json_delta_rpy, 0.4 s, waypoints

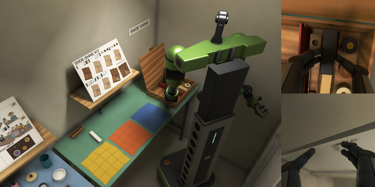R -139 -488 976, -94 -16 -29, -32 27 91, 66, tips 0 -42 145, 12 41 147, -12 41 146. L 589 -75 927, 22 13 -97, 51 -86 0, 31, tips 0 24 145, 12 -24 146, -12 -24 146. Base. Camera -888 858 2240, 70 -29 -66, -38 -92 0

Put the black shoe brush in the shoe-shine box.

{"right": {"position": {"x": -0.6, "y": 0.6, "z": 0.2}, "rotation": {"roll": -0.1, "pitch": 0.0, "yaw": 0.0}, "thumb": {"thumb_x": 0.0, "thumb_y": -0.6, "thumb_z": 0.0}, "index": {"index_x": 0.0, "index_y": -0.6, "index_z": -0.9}, "middle": {"middle_x": 0.0, "middle_y": 0.3, "middle_z": 0.0}}, "left": {"position": {"x": 1.0, "y": -3.0, "z": -12.3}, "grip": 0.13, "thumb": {"thumb_x": 0.0, "thumb_y": -13.9, "thumb_z": -4.5}, "index": {"index_x": 0.0, "index_y": 11.2, "index_z": -2.8}, "middle": {"middle_x": 0.0, "middle_y": 12.0, "middle_z": -3.0}}}
